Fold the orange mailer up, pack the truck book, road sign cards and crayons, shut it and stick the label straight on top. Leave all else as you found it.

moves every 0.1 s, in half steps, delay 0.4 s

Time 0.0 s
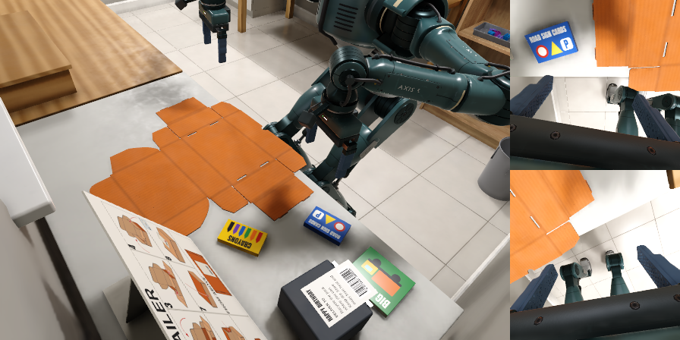C546 R476627494500600500457500590110e477582568 L544634393500600501458499591110e619589390

hold
B504498505
B516494518
B530489536
B543485550
B550483558
B552483560
B549484557
B540487547
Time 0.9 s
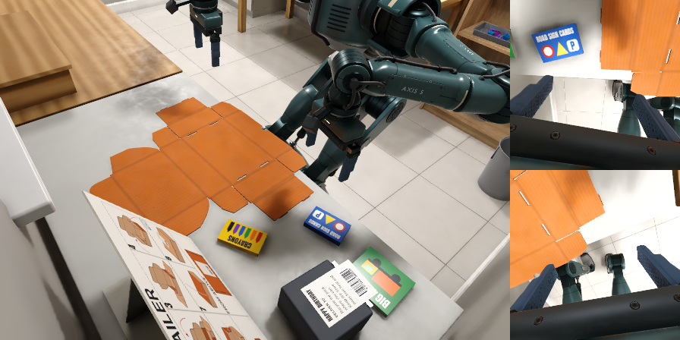C546 R469627485499600500450500587110e467582562 L545634389500600501451499587110e619589391

B526491531
B511496514
hold
hold
hold
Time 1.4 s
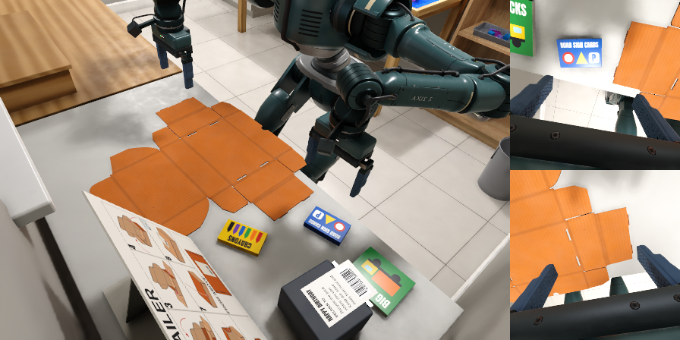C546 R453628456500600500434500575110e435582530 L546634378500600501434499575110e619589396

hold
hold
hold
R502500500
R506502501499500496500
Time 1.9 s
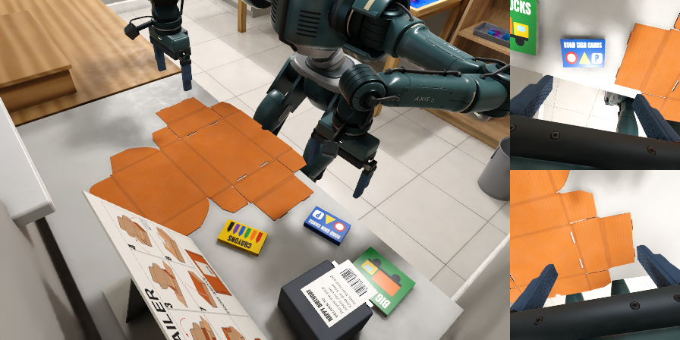C546 R453627455499600500433500574110e432582526 L547634377500600501433499575110e620589396

R514506499500502492500
R522508499501504487500
R532508497500504484500e500502500
R540508497499506478500e500500500
R547508498500508473500e498510502
R555508498501510469500e500516498
R561504499502512465500e500516498
R567500498504514462500e498516502
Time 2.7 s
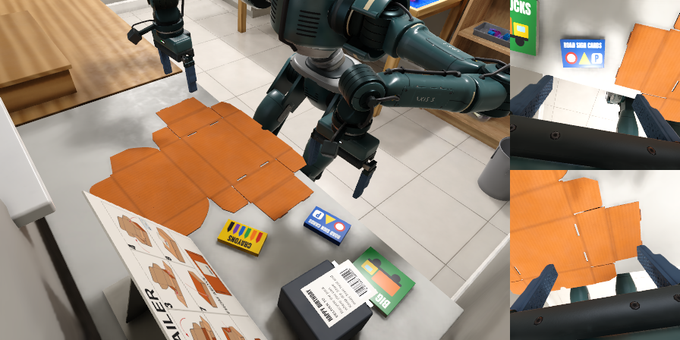C546 R457629455509600500435505576110e432583526 L547634377500600501433499575110e619589396

R573494496505516458500e500514500
R577490495508518453500e500522498
R576478493511522448500e498522502
R576468491515524446500e500520500
R573462488518526443500e500528502
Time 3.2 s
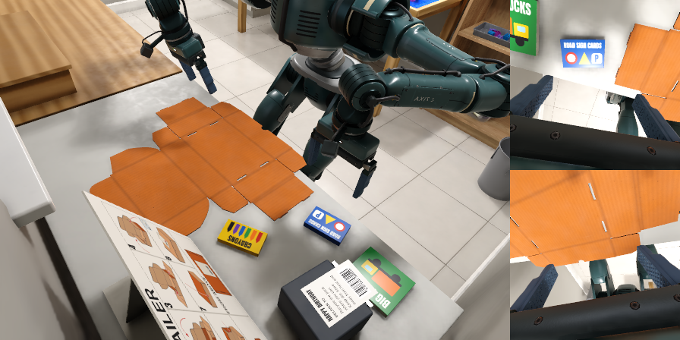C546 R473630454538593499448522582110e432586526 L547634377500600501433499575110e619589396

R568452483522530440500e500528502
R559444479525532437500e501530504
R547440471531534436500e501528504
R535434464536534433500e502528502
R520436459542534431500e503532503
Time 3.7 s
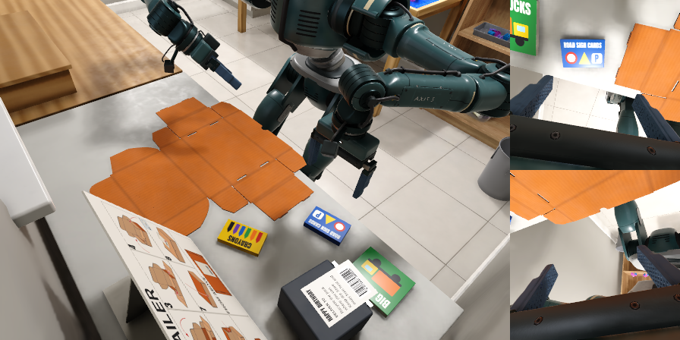C546 R494624452576565496480530593110e432592526 L547634377500600501433499575110e619589396

R504438452548534430500e503534505
R486444446552534429500e505534503
R472456439555532426500e505534505
R459472433561530425500e506534507
R448492432566528426500e506532507
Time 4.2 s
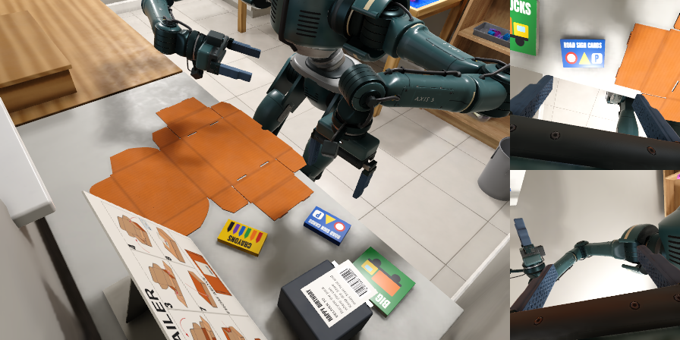C546 R506607443597513479522497598110e432600527 L547634377500600501433499575110e619589396

R440512433569526423500e506534509
R434534435573524423500e506534511
R435556438579522421500e508532508
R438580442584518418500e508530508
R448602450592516416500e507524505
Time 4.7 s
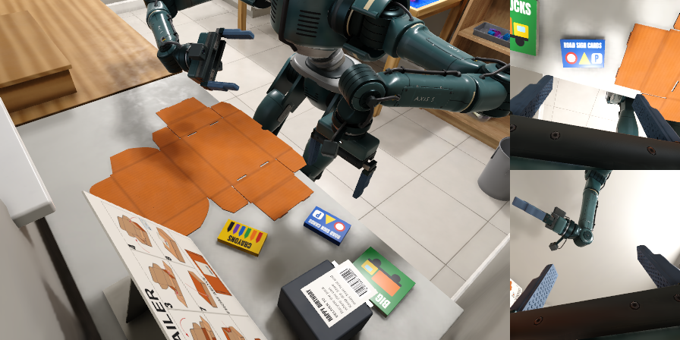C546 R497598426579472445523431569110e433608528 L547634377500600501433499575110e619589396

R460614460598514415500
R476608477597512419500
R488594490591514429500e501496494
R493578504585516440500e500492490
R492564512579520450500e499484486
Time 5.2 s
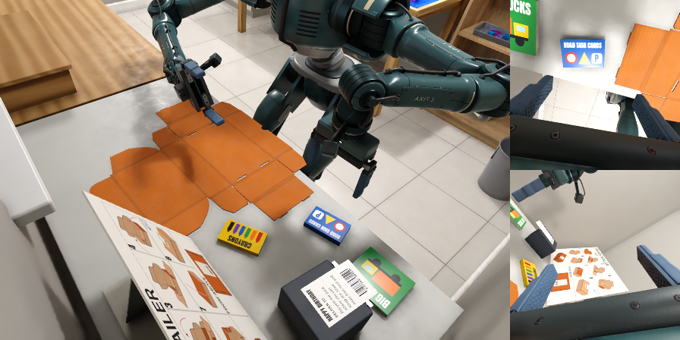C546 R481615410543482411462408500110e435616530 L547634377500600501433499575110e619589396

R490552521574524455500e497476484
R488542527571528462500
R485536534569532468500
R484526538564536474500
R483520545558538477500
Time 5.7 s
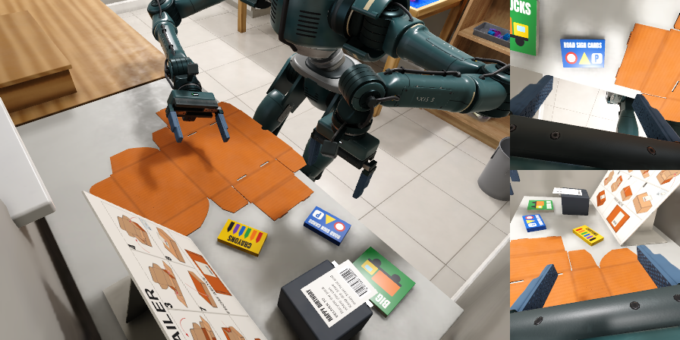C546 R477640408534535413414473456110e435614527 L547634377500600501433499575110e619589396

R482514549555540482500
R483510551554540486500
R481504551549540489500e501474485
R481498551545540492500e502484489
R483494551542538497500
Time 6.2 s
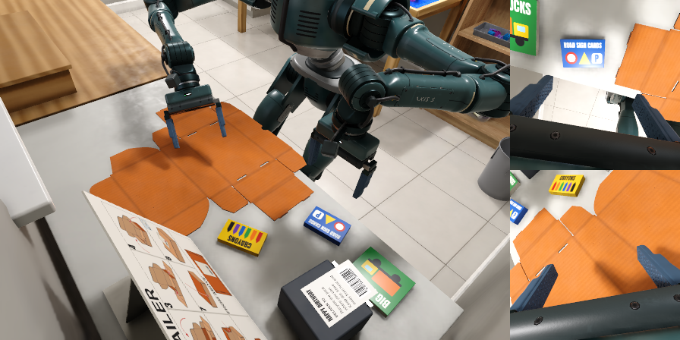C546 R473648418526573437403521486110e434606524 L547634377500600501433499575110e619589396

R482492547537536500500
R483490545533534503500
R485488542529532504500e502488491
R486486540526530505500
R487486536522526505500
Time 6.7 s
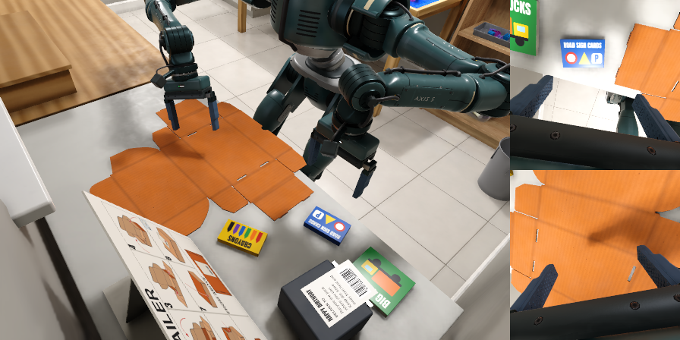C546 R467649432515593467410526534110e434600521 L547634377500600501433500575110e619589396

R488486529520522506500
R491488524515518505500
R492490520513514503500
R493492516509512504500e500500500
R496494509507508503500
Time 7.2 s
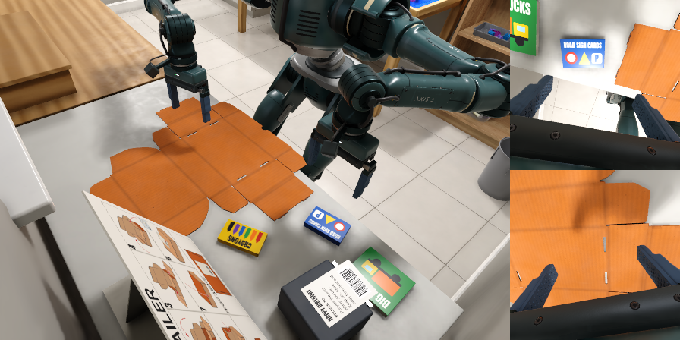C546 R463645443505599489424511564110e434595519 L547634377500600501433499575110e619589396

R499498504
hold
hold
R500540500
R502578500
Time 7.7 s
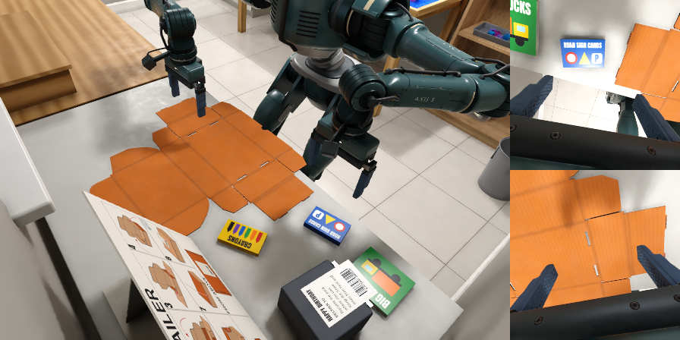C546 R461642448500600500433500574110e435593518 L547634377500600501433499575110e619589396

R502592500
R502586500 L495502505500496500494
R502568500 L472510531500476500500
R500546500 L445518559500452502500
R492524500 L432522572500442502500
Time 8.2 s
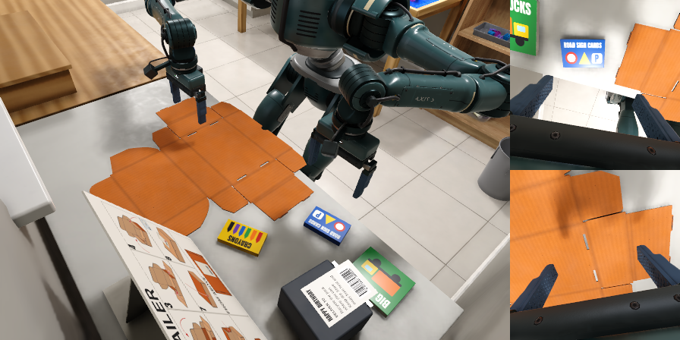C546 R461651449500600500433500574110e435598519 L547634377500600501433499575110e619589396

R482518502500502500500 L430526573500442502500
R466518503 L428526571500440502500
R452518504e491500523 L428524571500440502500e428506479
R442518509e491496523 L428524573500440502500e422506478
R436518508 L428524573500440502500e417508484
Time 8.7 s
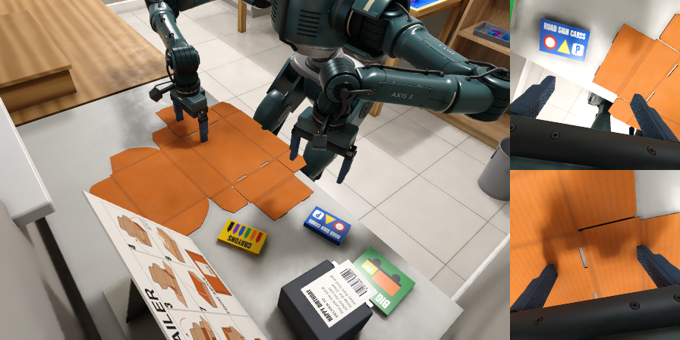C546 R462664448500600500433499574110e436605518 L538637388499600500415499552104e613590393

R432518509 L430524573502440502500e412514491
R434518508 L430522571502440502500e411516495
R439518509 L430524571500440502500
R448518507 L430524573500440502500
R457518507 L430522573500442502500
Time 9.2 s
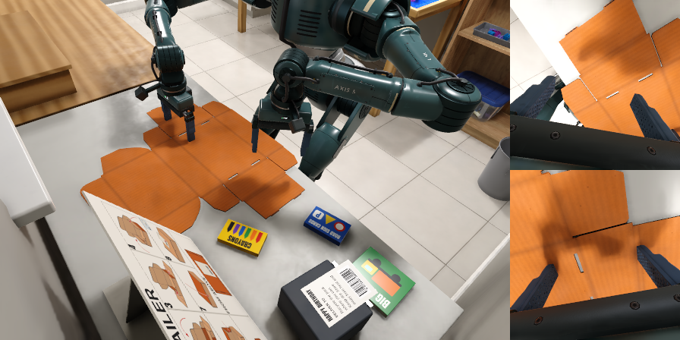C546 R451664449499600501434499575110e435603522 L519644408498600499400498499104e592592387

R469518507 L435522566500446502500
L458514542500466502500
L485506514500486502500
hold
hold
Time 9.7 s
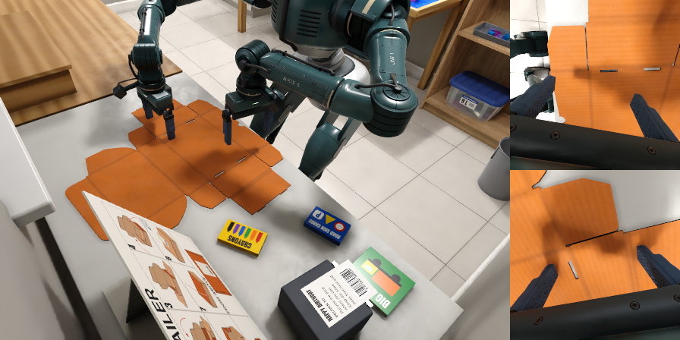C546 R439664450499600501433499575110e433602524 L500650429498600498416498446104e565598389

hold
hold
hold
L497502497
hold
hold
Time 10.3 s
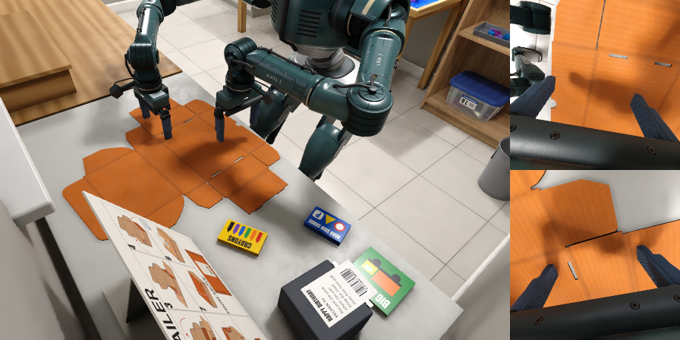C546 R437664450499600501434499575109e433602524 L495652434497600498426497433104e558599391

hold
R487518505 L502502500
R479518505498504500500 L503504497
R473518506498506498500 L503506497
R473518506500506498500 L503504497
R475518506500506498500 L503504497
R479518505 L502504498
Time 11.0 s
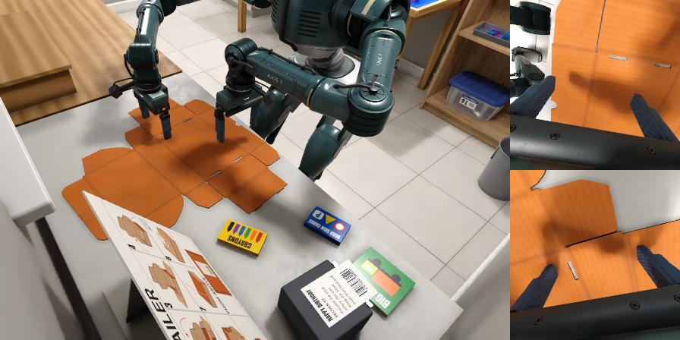C546 R436664450499600501434499575110e433602524 L496652434497600498426497433104e558600391

L500504498
hold
hold
R495520503 L504536507502496498500
R498524500 L509568514502494498500e507570513
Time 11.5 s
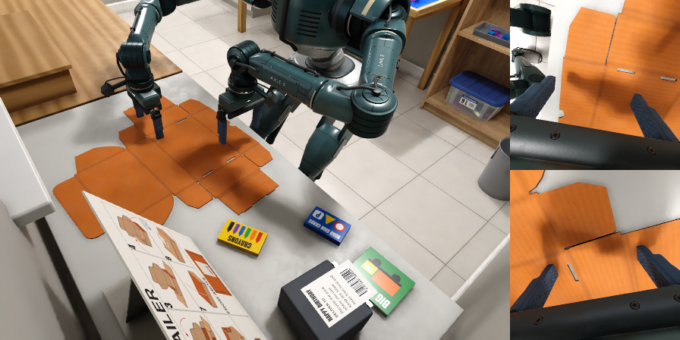C546 R431664451499600501437499578110e433602525 L497653433497600498426497433104e560600391

L508570510500494500500e513590520
L503550503e510562516
L498528500500500500500
hold
hold
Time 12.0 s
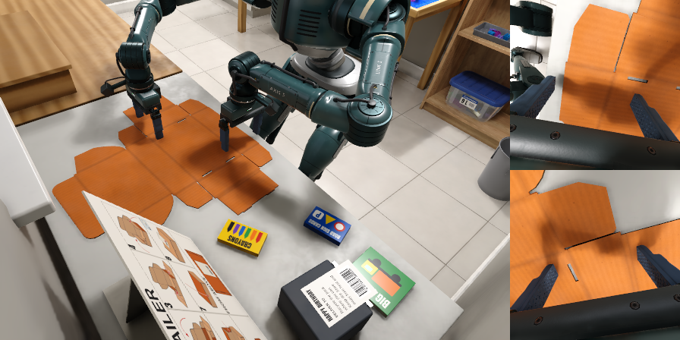C546 R431664451499600501437499578110e433602525 L498662435498600498428498431104e561607392

L498522498498500500473
hold
L498522498
R498526500500502498500
hold
hold
